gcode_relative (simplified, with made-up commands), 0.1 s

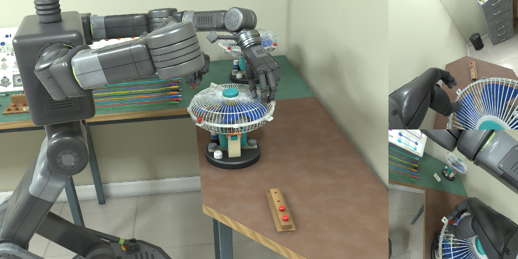R 377 -45 225, 6 7 -100, 72 69 9, 6, tips 16 37 124, 24 57 126, 6 57 124, -11 43 56, -22 42 51. L 519 -232 226, 2 -10 -100, -17 98 -10, 40, tips 15 -20 124, 24 -74 126, 6 -75 125, -10 -40 66, -21 -39 60. Camera 110 -1194 688, 19 86 -47, 96 -26 -7

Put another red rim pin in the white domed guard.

T1 G91 G1 X1.9 Y3.1 Z-6.9 A-0.2 B0.2 C-3.4 S0.0
T1 M100 (index) 0.6 -0.9 -0.7
T2 G91 G1 X0.0 Y0.0 Z0.0 A0.0 B0.0 C0.0 S40.1
